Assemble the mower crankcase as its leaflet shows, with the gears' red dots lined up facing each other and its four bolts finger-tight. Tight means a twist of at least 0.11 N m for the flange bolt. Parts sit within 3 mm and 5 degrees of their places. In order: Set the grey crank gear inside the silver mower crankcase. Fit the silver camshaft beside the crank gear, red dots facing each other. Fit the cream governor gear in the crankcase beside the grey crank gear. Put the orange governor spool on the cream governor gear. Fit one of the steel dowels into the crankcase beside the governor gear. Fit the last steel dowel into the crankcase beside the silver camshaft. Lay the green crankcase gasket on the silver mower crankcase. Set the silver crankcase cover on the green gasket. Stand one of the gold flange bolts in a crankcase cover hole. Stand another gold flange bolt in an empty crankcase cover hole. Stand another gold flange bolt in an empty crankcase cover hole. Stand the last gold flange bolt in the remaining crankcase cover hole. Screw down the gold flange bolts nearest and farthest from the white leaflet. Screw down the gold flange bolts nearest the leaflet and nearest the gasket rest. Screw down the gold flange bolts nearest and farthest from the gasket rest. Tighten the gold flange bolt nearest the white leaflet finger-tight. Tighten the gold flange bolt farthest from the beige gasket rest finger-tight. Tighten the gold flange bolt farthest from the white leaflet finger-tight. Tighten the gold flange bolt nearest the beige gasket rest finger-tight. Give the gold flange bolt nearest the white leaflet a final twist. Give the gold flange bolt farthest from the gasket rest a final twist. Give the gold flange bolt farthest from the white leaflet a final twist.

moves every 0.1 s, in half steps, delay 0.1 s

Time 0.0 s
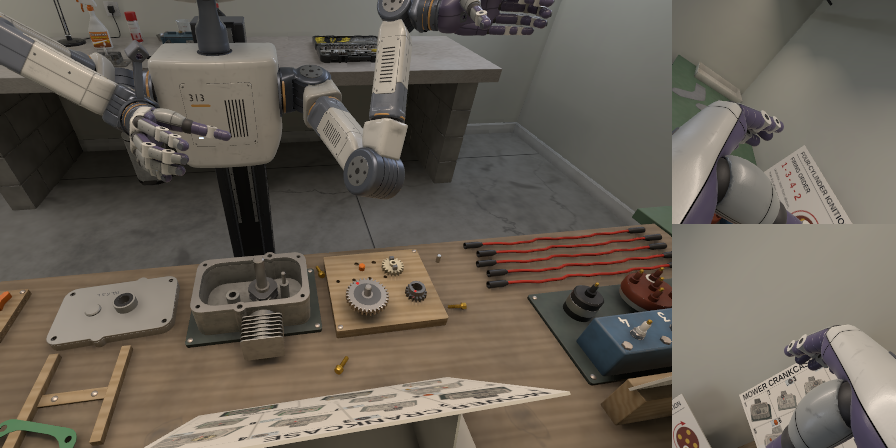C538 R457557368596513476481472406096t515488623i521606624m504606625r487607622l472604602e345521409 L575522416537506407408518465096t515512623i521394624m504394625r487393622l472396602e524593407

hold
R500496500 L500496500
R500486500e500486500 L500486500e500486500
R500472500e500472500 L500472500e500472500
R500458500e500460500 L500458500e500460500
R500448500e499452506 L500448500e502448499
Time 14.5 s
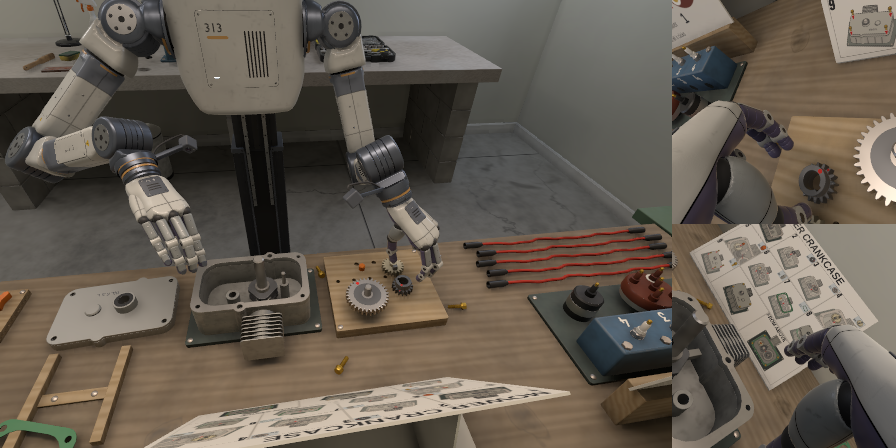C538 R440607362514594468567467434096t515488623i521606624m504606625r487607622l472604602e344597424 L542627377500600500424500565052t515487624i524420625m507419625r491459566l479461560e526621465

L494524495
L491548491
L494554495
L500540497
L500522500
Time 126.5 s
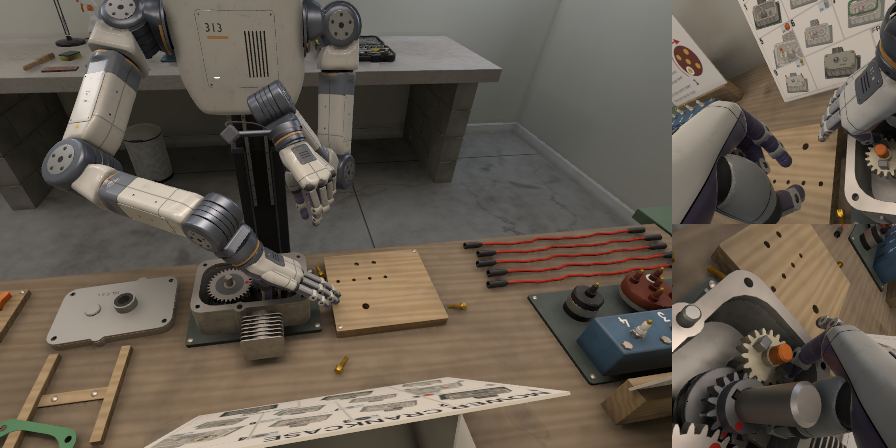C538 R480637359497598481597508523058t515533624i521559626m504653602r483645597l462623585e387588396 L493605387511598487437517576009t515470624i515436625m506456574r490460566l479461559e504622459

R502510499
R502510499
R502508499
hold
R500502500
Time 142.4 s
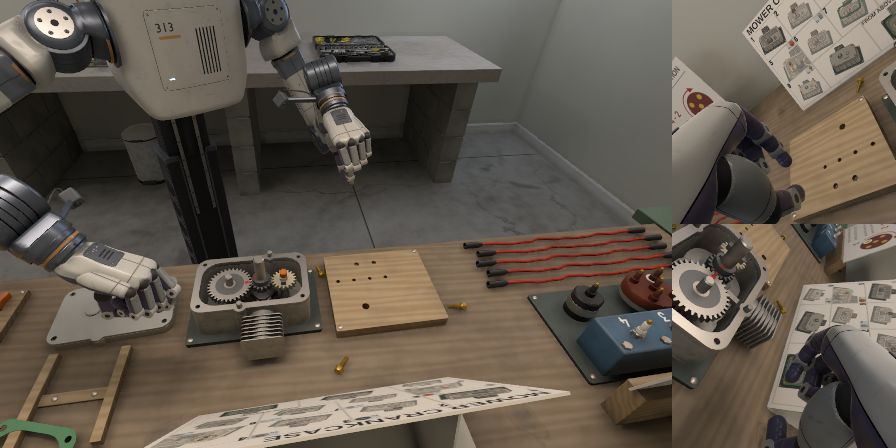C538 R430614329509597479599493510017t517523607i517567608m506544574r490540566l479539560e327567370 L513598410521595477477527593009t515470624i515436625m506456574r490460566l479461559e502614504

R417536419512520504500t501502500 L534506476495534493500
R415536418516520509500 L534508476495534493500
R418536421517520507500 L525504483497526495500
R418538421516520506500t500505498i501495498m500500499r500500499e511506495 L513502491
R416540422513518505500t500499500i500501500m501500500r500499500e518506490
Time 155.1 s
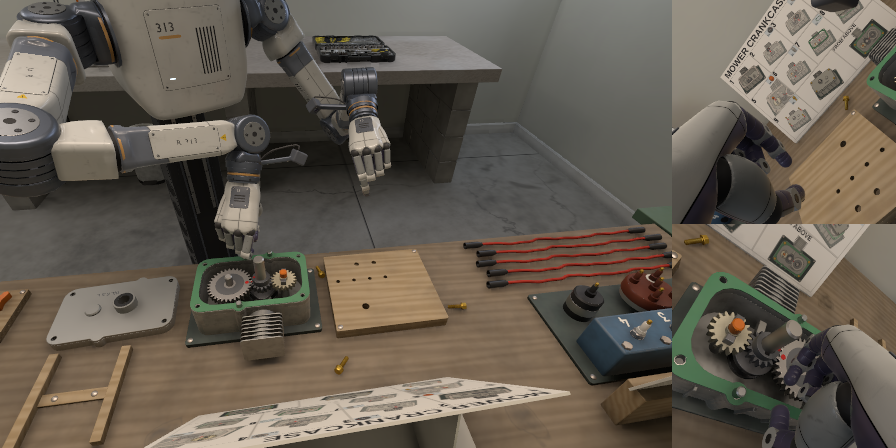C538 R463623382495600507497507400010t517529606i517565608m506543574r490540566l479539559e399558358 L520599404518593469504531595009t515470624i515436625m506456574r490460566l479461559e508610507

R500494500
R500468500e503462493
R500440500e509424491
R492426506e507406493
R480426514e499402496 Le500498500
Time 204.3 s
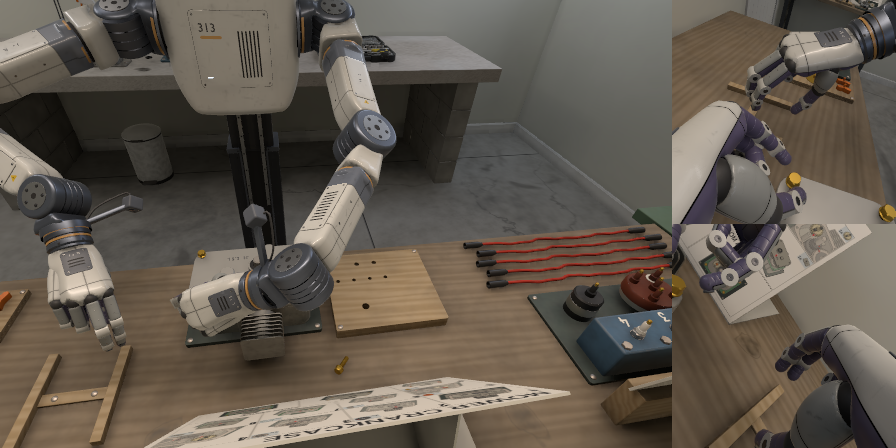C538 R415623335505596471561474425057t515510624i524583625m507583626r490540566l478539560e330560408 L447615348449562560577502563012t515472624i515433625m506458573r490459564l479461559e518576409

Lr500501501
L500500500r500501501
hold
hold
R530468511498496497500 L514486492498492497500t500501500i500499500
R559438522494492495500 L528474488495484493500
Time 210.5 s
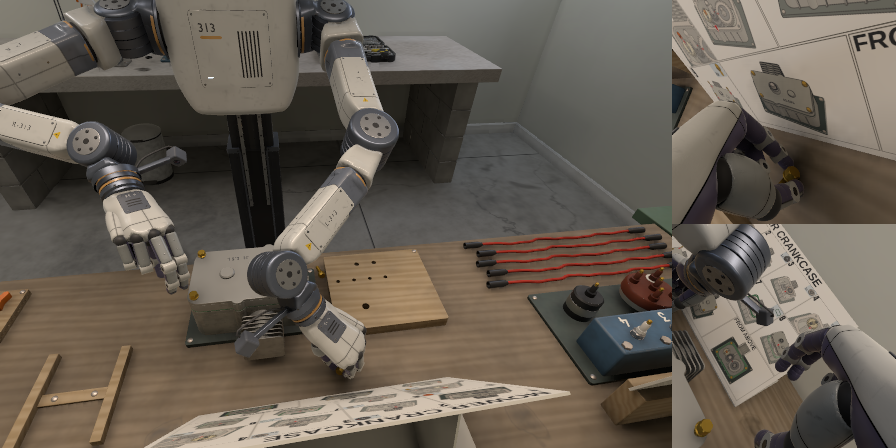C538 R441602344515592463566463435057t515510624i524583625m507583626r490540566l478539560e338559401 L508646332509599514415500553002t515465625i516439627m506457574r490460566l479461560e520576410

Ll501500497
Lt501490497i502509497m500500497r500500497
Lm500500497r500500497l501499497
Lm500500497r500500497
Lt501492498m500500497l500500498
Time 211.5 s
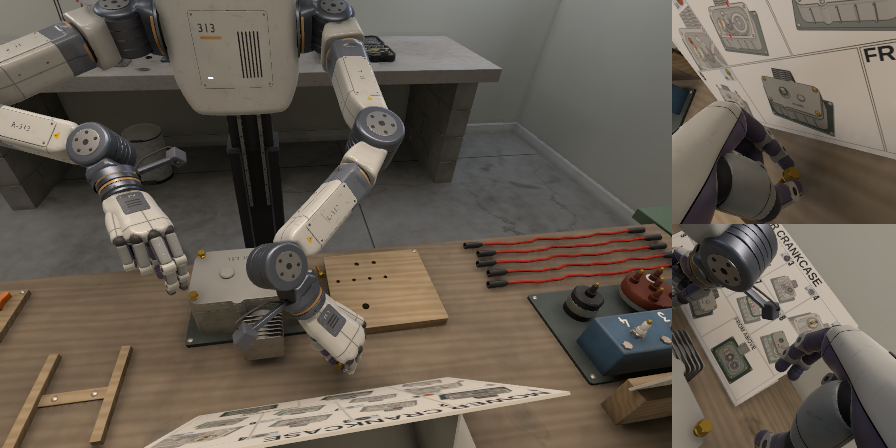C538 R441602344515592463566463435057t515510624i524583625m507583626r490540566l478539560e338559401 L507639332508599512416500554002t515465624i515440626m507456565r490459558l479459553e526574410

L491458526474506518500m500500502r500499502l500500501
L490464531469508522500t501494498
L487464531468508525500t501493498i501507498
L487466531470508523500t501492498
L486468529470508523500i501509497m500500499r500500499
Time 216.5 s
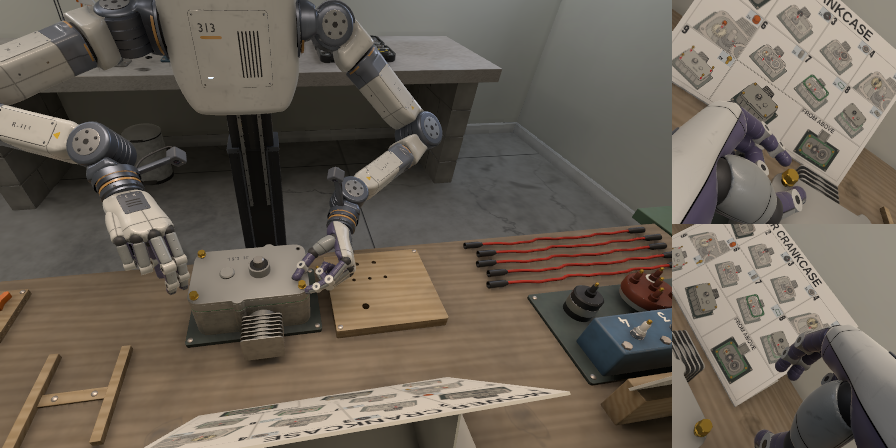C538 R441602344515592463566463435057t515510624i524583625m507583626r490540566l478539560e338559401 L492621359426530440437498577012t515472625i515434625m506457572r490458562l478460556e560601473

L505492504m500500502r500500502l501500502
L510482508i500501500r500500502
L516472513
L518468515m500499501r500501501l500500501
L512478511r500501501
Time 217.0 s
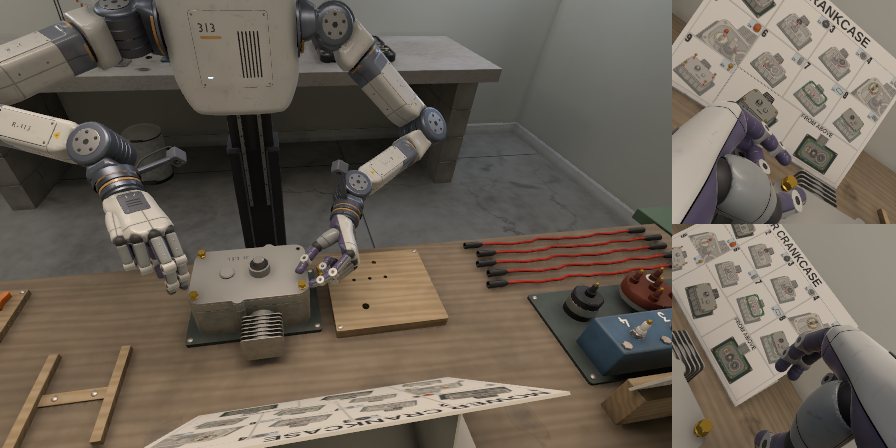C538 R441602344515592463566463435057t515510624i524583625m507583626r490540566l478539560e338559401 L495616362426530440437498577012t515473625i515434626m506457573r490459565l479460558e564598475

L505490504l500501501
L500498500
hold
hold
L508488511504502495500t500511500i500489500
L516478523509504489500t500512500i500488500
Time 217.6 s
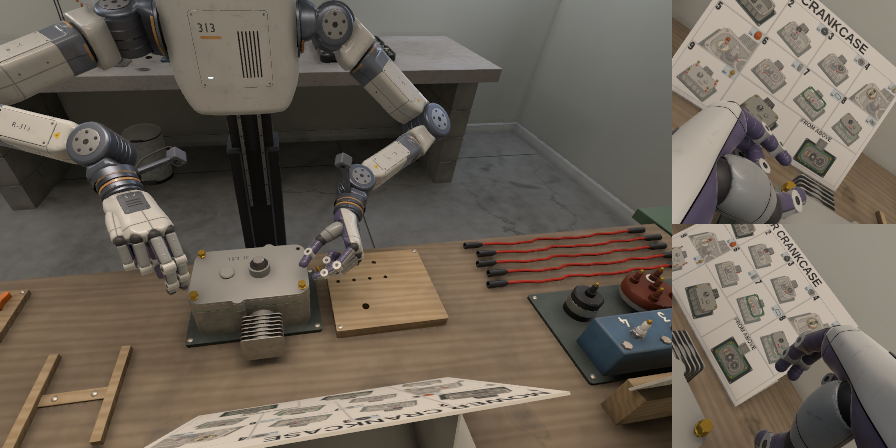C538 R441602344515592463566463435057t515510624i524583625m507583626r490540566l478539560e338559401 L496614363426532441437498578015t515474625i515432626m506456574r490460566l478461559e566595475

L514484527515506480500
L506502525520508473500
L502510523521510471500
L500512524523512470500e525448473
L500514524523512470500e518456473
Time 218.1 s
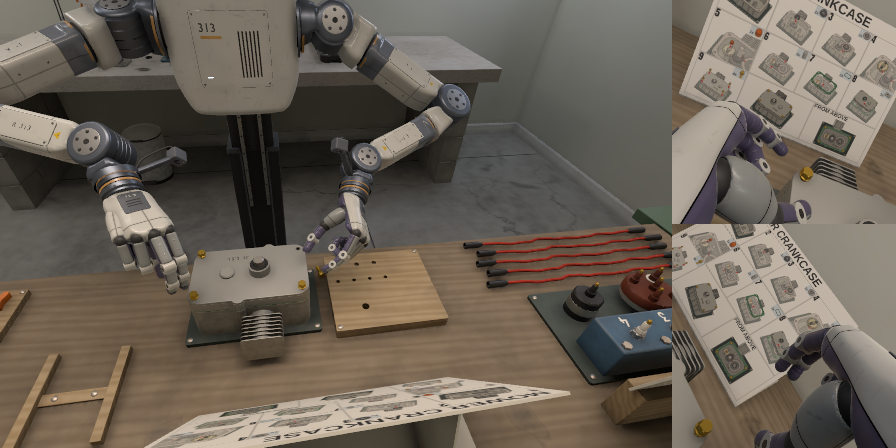C538 R441602344515592463566463435057t515510624i524583625m507583626r490540566l478539560e338559401 L498615370432556453442499582030t515484625i515422626m506456574r490460566l478461559e575581471

L500514524520510469500e512466475
L499516523520510469500
L499516523520510469500
L497516524519512467500
L498518526519512467500
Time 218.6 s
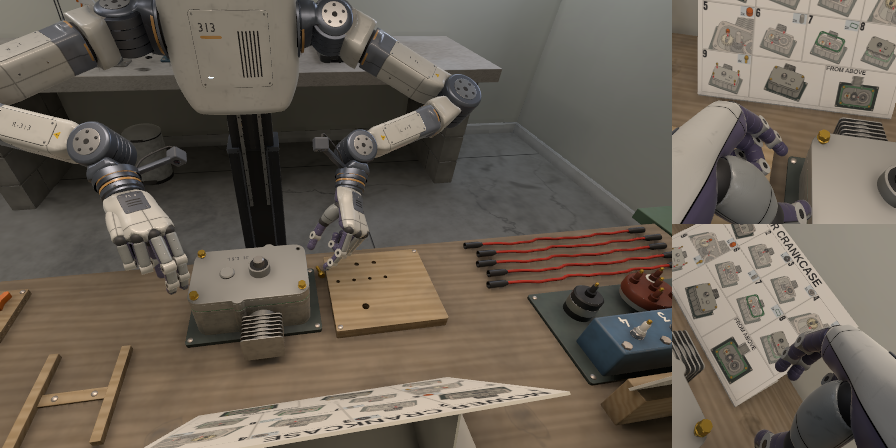C538 R441602344515592463566463435057t515510624i524583625m507583626r490540566l478539560e338559401 L498620377447579470449499586030t515484625i515422626m506456574r490460566l478461559e576575465

L497520524519510467500
L497520524517510469500
L497522524516510467500
L497524524516510467500
L496524522516510467500e482506461
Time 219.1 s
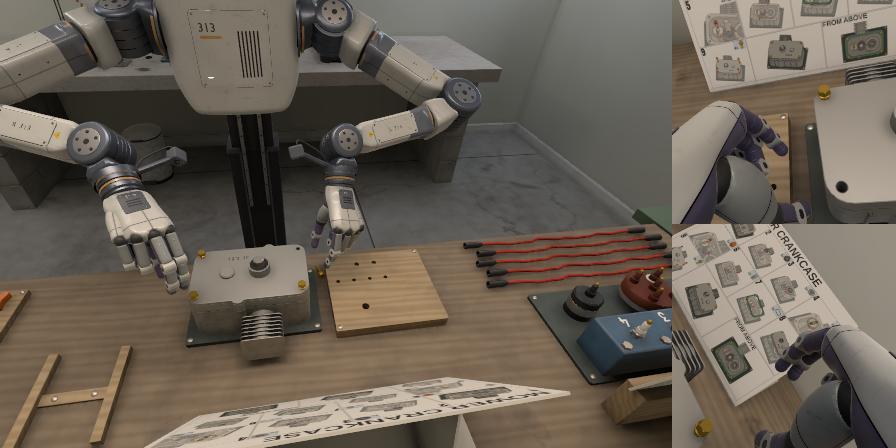C538 R441602344515592463566463435057t515510624i524583625m507583626r490540566l478539560e338559401 L499626384470595486457500590030t515484625i515422626m506456574r490460566l478461559e573577457

L496526522513510466500
L496526522513510466500
L497528524513510466500
L497528524513510466500
L497528524511508468500
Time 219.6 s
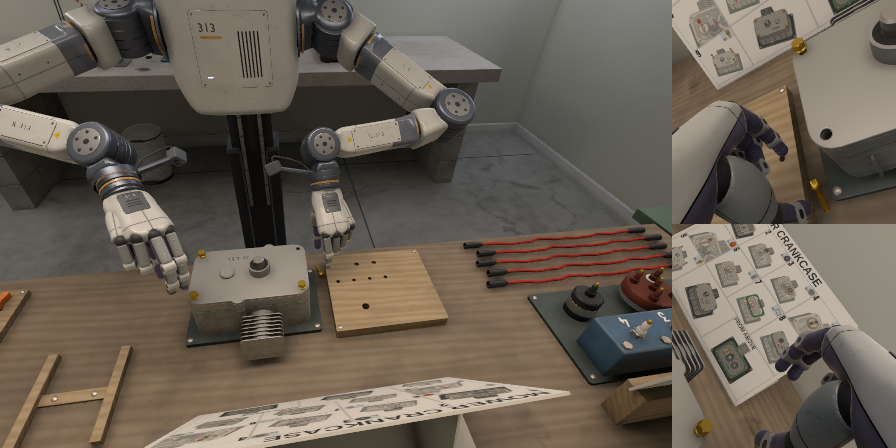C538 R441602344515592463566463435057t515510624i524583625m507583626r490540566l478539560e338559401 L499633390499600499465500594030t515484625i515422626m506456574r490460566l478461559e567580449

L496518515509506479500
hold
hold
hold
L492514496496500498500
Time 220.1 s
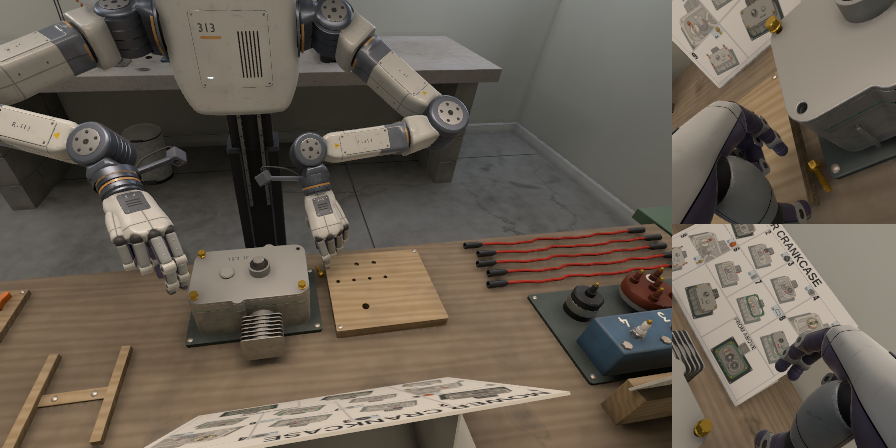C538 R441602344515592463566463435057t515510624i524583625m507583626r490540566l478539560e338559401 L499635392508600503468500595030t515484625i515422626m506456574r490460566l478461559e565582446

L484528491494500499500
L485536493496502498500e485514493
L495534496
L500528500
L501528502
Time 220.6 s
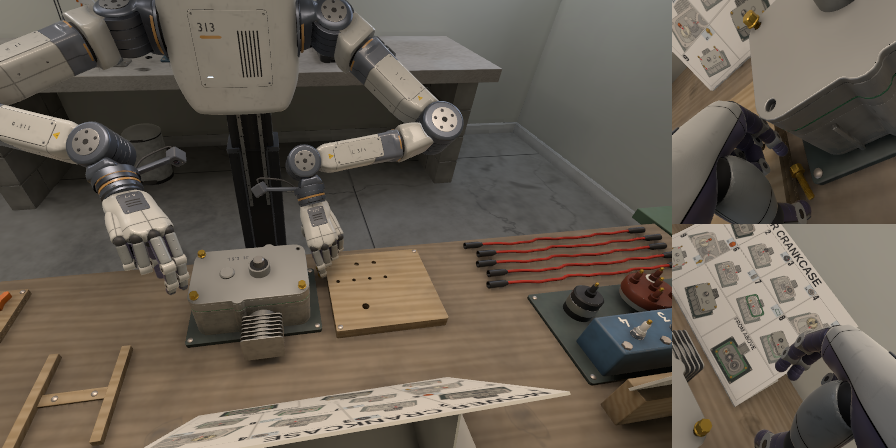C538 R441602344515592463566463435057t515510624i524583625m507583626r490540566l478539560e338559401 L497643391510600501469502595030t515484625i515422626m506456574r490460566l478461559e562585445

L503520500
L500516500
hold
L500504500
hold
hold
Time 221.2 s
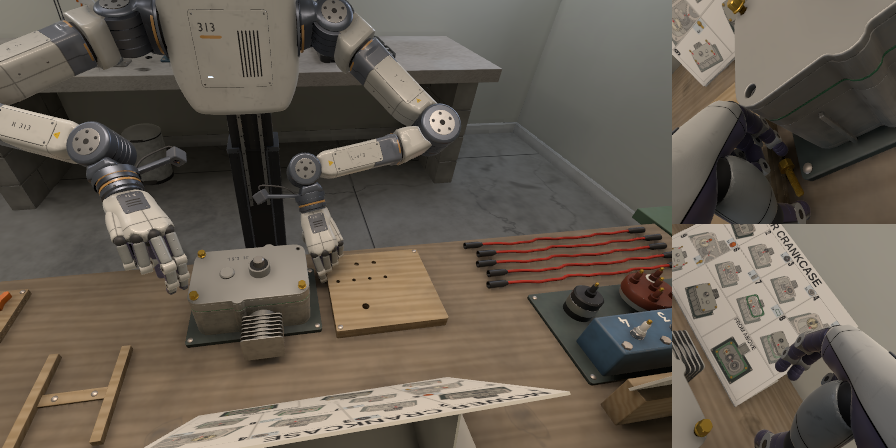C538 R441602344515592463566463435057t515510624i524583625m507583626r490540566l478539560e338559401 L497646391509600501469502595030t514484625i515422626m506456574r490460566l478461559e562586446

Lt501493500i500505500
L501502502
Li500505500
L502502499t501494500i500505500
Lt500494500i499505500
Li499506500
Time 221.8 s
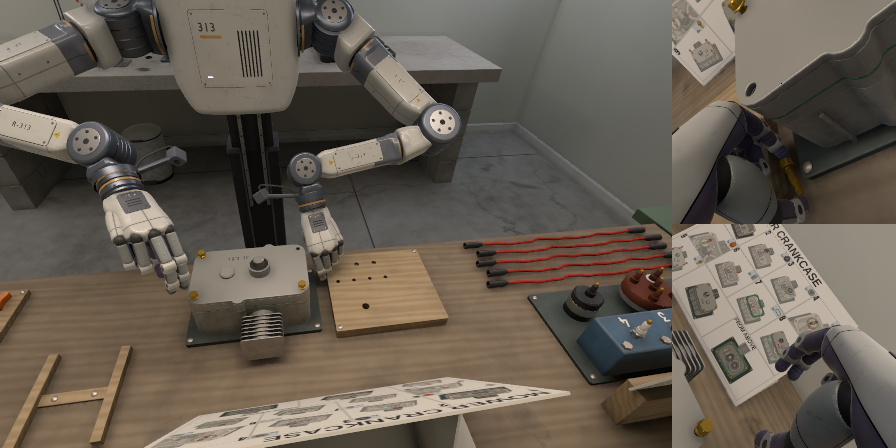C538 R441602344515592463566463435057t515510624i524583625m507583626r490540566l478539560e338559401 L497646391509600501469502595022t515479625i515429626m506456574r490460566l478461559e562586446

Lt500498499i500502499
Lt501494499i501505499m500500499
Lt501490498i501509498m500500497r500500497l501500497
Li501508498
Lt501490498m500500497r500500497
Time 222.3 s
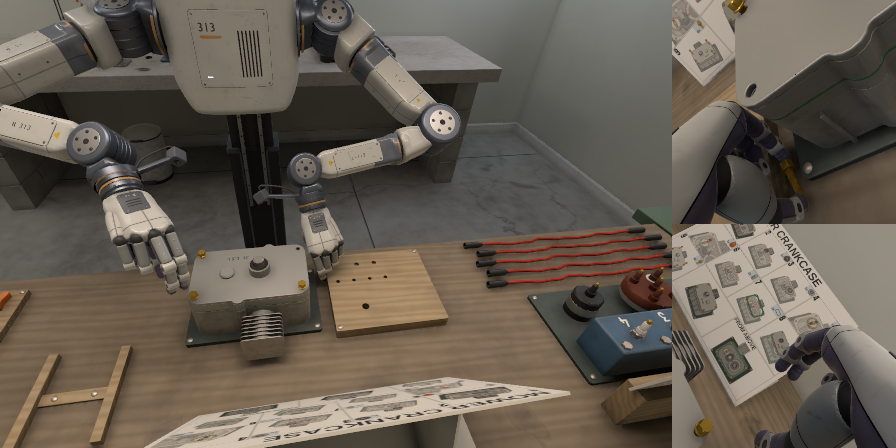C538 R441602344515592463566463435057t515510624i524583625m507583626r490540566l478539560e338559401 L497646391509600501469502595019t515478625i515431625m506456572r490460564l479461558e562586446

Li501508498m500500497r500500497l501499497
Lm500500497
Lm500500497r500500497
L500500500m500500497r500499497l500500498
L500496500
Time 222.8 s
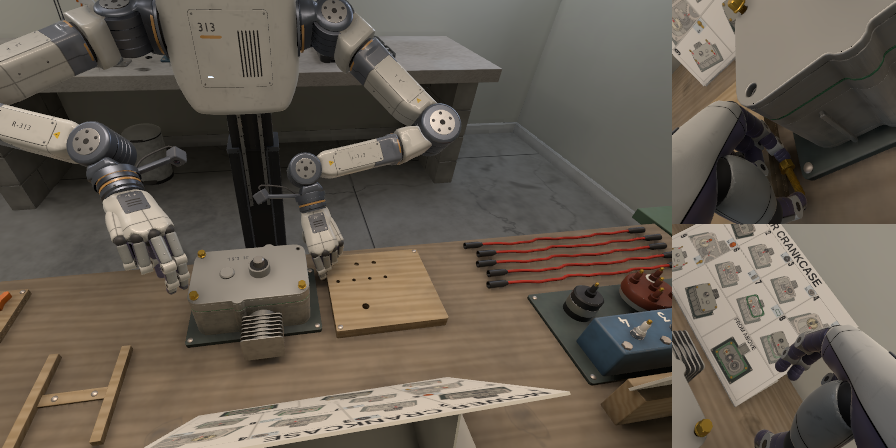C538 R441602344515592463566463435057t515510624i524583625m507583626r490540566l478539560e338559401 L497646391509600501469502595018t514477624i515431625m506456568r490460561l479460554e562586446

L499494498m500500497r500499498l500499498
L497492500
Lt501496499i501504499m500499498r500499499l500499499
L500496500t501497500i501503500m500499500
L500500500t501498500m500500501r500499500l500500501
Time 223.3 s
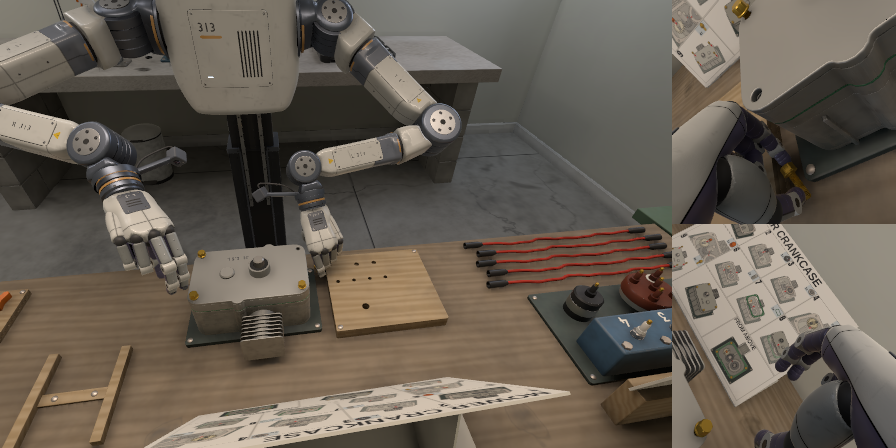C538 R441602344515592463566463435057t515510624i524583625m507583626r490540566l478539560e338559401 L497644391510600500469503595011t515471623i516436624m507456564r490458558l479459552e562586445

Lt501500500i500501500m500501502r500500501
Lt500499500i499502500m500501503r500500502l500501502
hold
L497500507500496500500i500502500
L496500512500492500500t501498500i501503499r500501501l501500501
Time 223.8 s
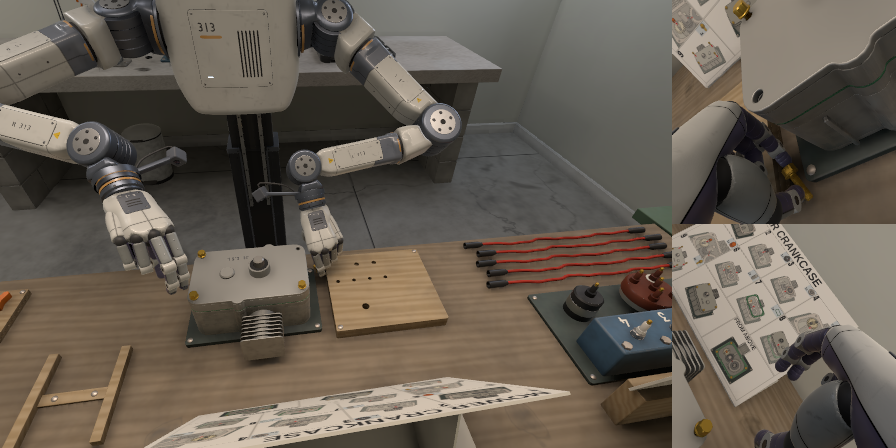C538 R441602344515592463566463435057t515510624i524583625m507583626r490540566l478539560e338559401 L497644391510600501469503595009t515471623i515436625m507457567r490458559l478460554e561586445

L494502516498490501500
L494500516498488501500i500502500m500500501
L494500516500484500500
L493500515500480500500t499498501i499501501m500500507r500501506l500501505e483514490
L495502511502486499500i500502501
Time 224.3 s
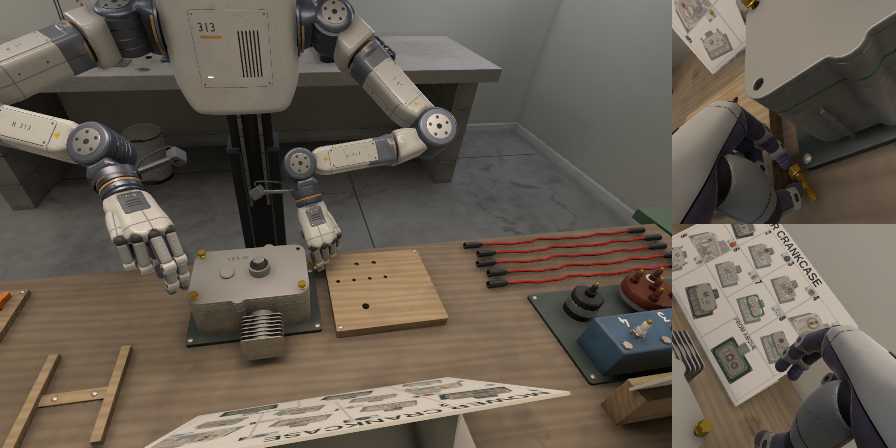C538 R441602344515592463566463435057t515510624i524583625m507583626r490540566l478539560e338559401 L495644395509600501458503591006t515469623i516438625m507457568r490459560l479460555e559589445

Lt500497501i500503501
Lt500496500i500505500
Lt500495500i501506500
Lt500495500i501507500
Lt500499500i500502500
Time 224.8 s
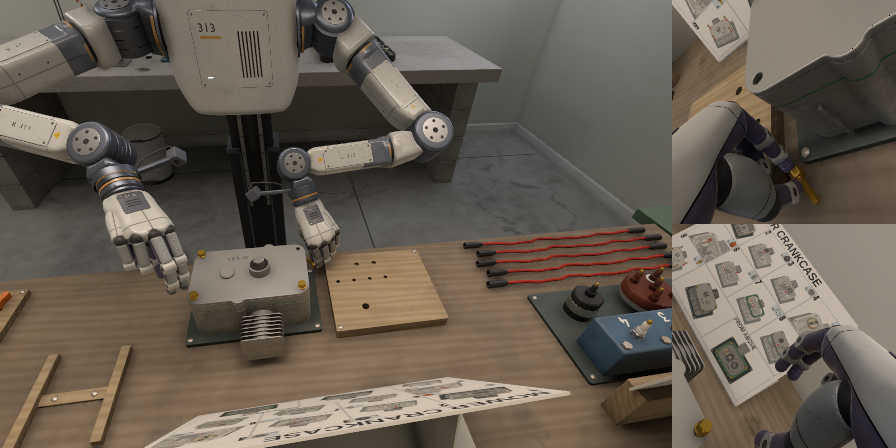C538 R441602344515592463566463435057t515510624i524583625m507583626r490540566l478539560e338559401 L495644396509600502454502589000t515465625i516442626m507457574r490460566l479461559e558590444

L500500503500498500500t501496498i501506497m500500499r500500499l500500499
L497502510500488500500t501493497i502509496m500500497r500500497l500500497
L494502516500478500500l501500497
L491500516500470500500t501489497i501509497m500500497r500500497
L492500513500466500500m500500497r500500497l501499498
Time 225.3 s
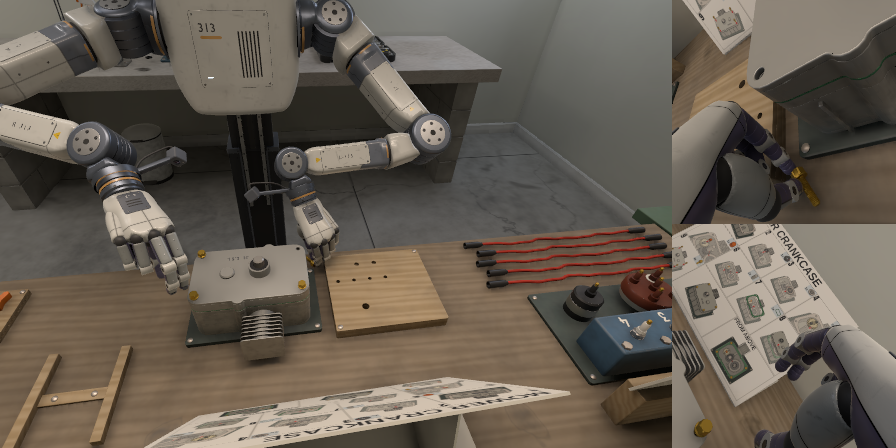C538 R441602344515592463566463435057t515510624i524583625m507583626r490540566l478539560e338559401 L494644398509600503445502584000t515464624i517444626m507456571r491460563l479461557e555593444

L491500511500464500500i501510497m500500497l500500498e468514479
L488500511500462500500i502511497m500500497r500500497l500500498e475472440
L490500507500462500500t501491498m500500497r499500497l500500498e478428403
L496500505502466499500m500500497l500499498e481424411
L502500503502478499500
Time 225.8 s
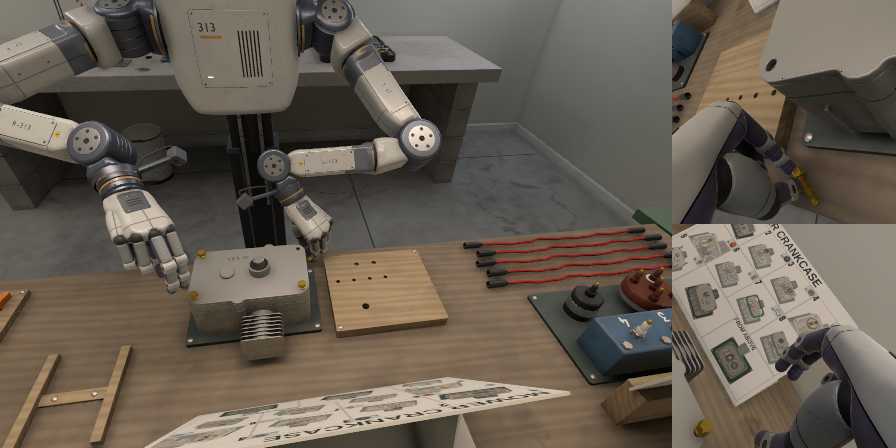C538 R441602344515592463566463435057t515510624i524583625m507583626r490540566l478539560e338559401 L492644401507600505422503562000t515463625i516444626m507456567r490460559l479460554e548585429

Lm500499498r500499499l500499499e494484485
hold
L500500500
Li501509497m500500499r500499499l500499499
Lt501496499i501504499
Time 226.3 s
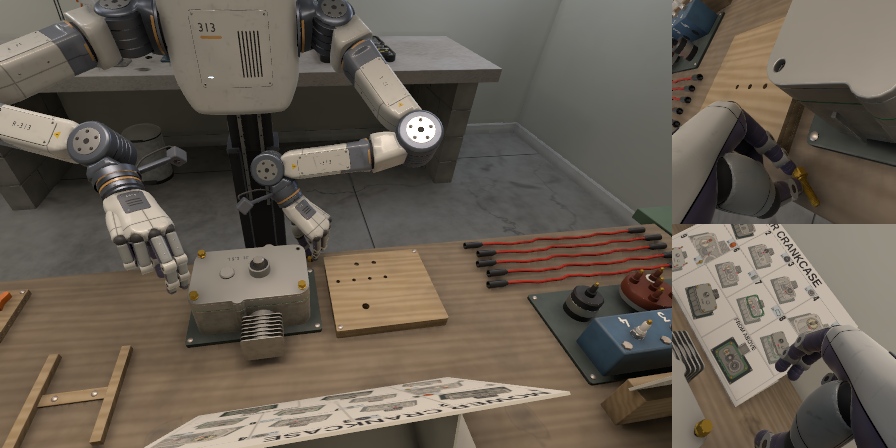C538 R441602344515592463566463435057t515510624i524583625m507583626r490540566l478539560e338559401 L492644401507600506418502557000t515463625i516445626m507455565r490459558l478459552e548583427

Lt500501500i500499500m500500501r500501500l500501500
Lt500503500i500497500m500500501r500501501l500501501
Lt500505500i499496500
Lt500507500i499492499m500500502r500500502l500500502
Lt500504500i499494499m500499504l500500503
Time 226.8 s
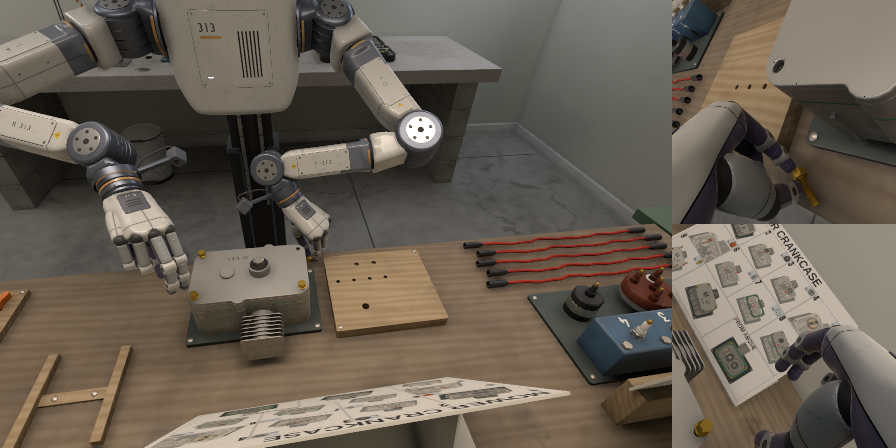C538 R441602344515592463566463435057t515510624i524583625m507583626r490540566l478539560e338559401 L492644401507600506418502557004t514467625i516441626m507455565r490460558l478460553e548583427

Li499497499m500501506r500499504l500500503
Lt501499500r500500504l500500503
Li500501500m499500502r500500504
Lm499500502
L500496500m500500502r500500502l501500501
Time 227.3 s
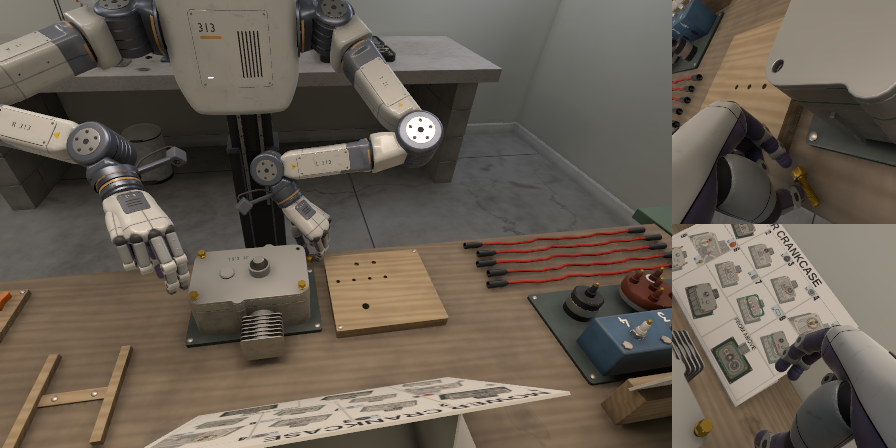C538 R441602344515592463566463435057t515510624i524583625m507583626r490540566l478539560e338559401 L492644401507600506418502557008t515470625i515437625m507456571r490460563l478460557e548583427

L500488500m500500502r500500502l501501503e500486490
L500478500m500500502e502472482
L500470500l500501501e500462476
L500474500e500470483
Le499486491
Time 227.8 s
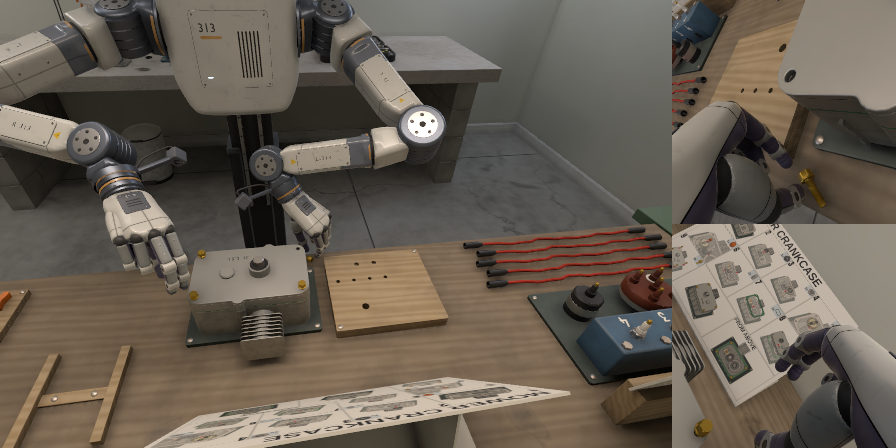C538 R441602344515592463566463435057t515510624i524583625m507583626r490540566l478539560e338559401 L492640401507600506418503557008t515469625i515437625m506456574r490460566l478461559e548577424

hold
hold
hold
hold
Le494476485
Le492454471
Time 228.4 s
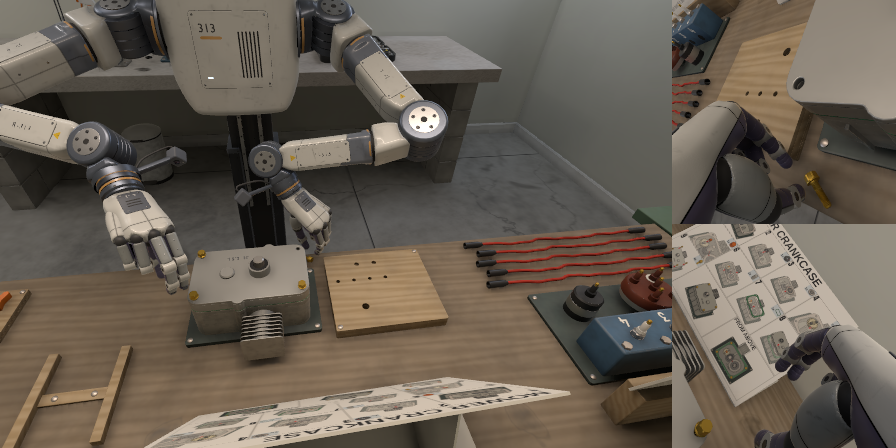C538 R441602344515592463566463435057t515510624i524583625m507583626r490540566l478539560e338559401 L492639401507600506418502557008t515469625i515437625m506456574r490460566l478461559e548575422

L499498498e489446466
Lt500501500i500498500e487452470
R500502514500490503500 L502498499500510503500t500504500i500496500e497456482
R500504534499474508500 L506498498495522506500
R500506549499464513500 L507496500491532509500
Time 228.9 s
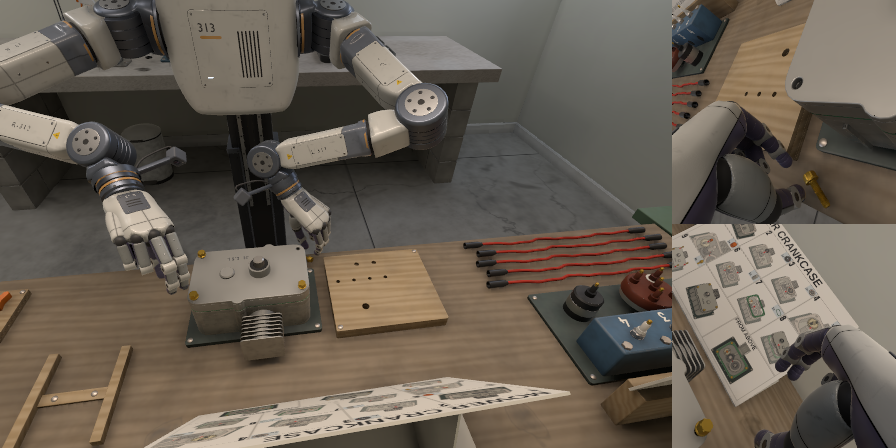C538 R441603346516592464569464438057t515510624i524583625m507583626r490540566l478539560e336557402 L492639401506600505421502561011t515472625i516435625m506456574r490460566l478461559e547564417

R500508552499462513500 L504496499492536510500
R500514552498462514500 L505496497492536510500e538470520
R498518550498462514500 L506498498492536510500
R500522552496462512500 L505498497492536510500
R501524550495462511500 L506498498495536511500
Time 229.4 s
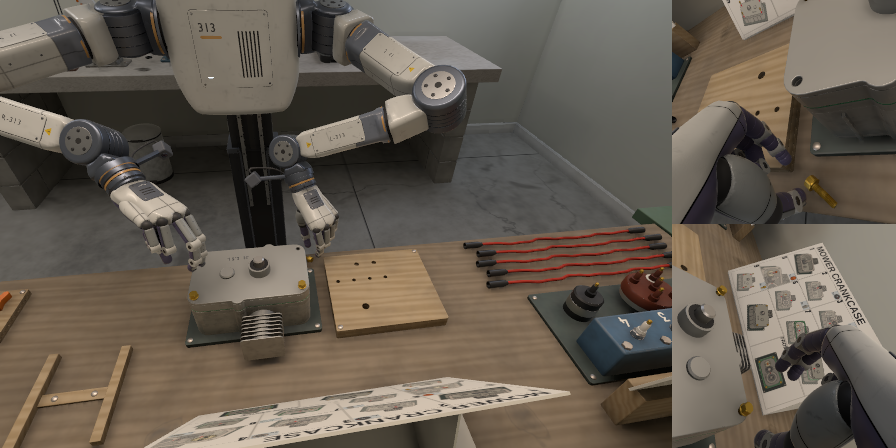C538 R441606359516593467590472465057t515510624i524583625m507583626r490540566l478539560e333550403 L493638400498600497443501582014t515473625i516433625m506456574r490460566l478461559e557557423

R500528552495462511500 L506496498495536511500
R498528550494462512500 L508496497495536513500
R499522537497474510500 L507498495495536513500
R500512517499488506500 L507498495496534512500
L507498495496534512500
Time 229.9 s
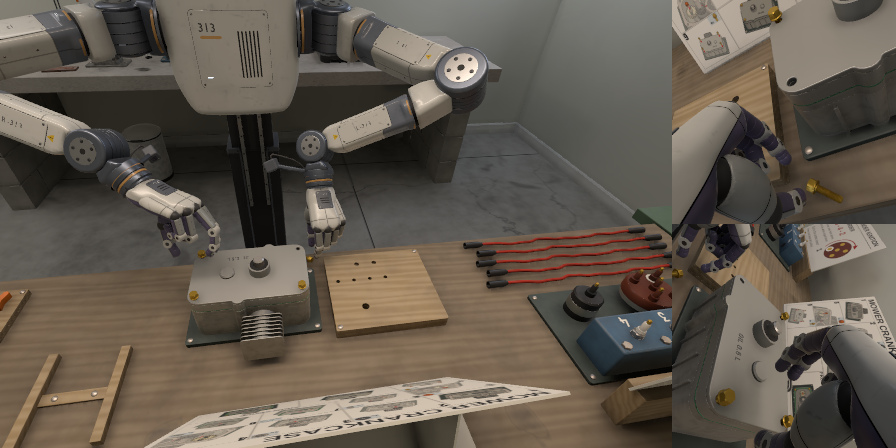C538 R441612370517593467598480493057t515510624i524583625m507583626r490540566l478539560e333545403 L494637399487599495471501596014t515473625i516433625m506456574r490460566l478461559e568552434

L507498495499536513500
L507498495499536513500
L507498495499536513500
L507500495500536514500e520472532
L507500495502534513500
